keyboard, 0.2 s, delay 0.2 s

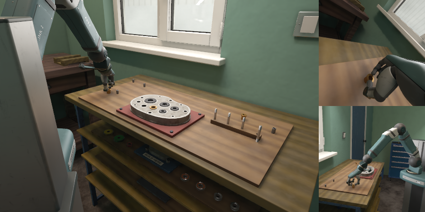R -254 359 985, 0 100 0, 16 0 99, 10, tips 18 28 107, 18 64 108, 7 44 68. Base. Camera 385, 0 41 91, 100 -1 0

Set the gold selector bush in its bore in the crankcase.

> d11 r12 s13 e1 x10 middle 0 0 -2
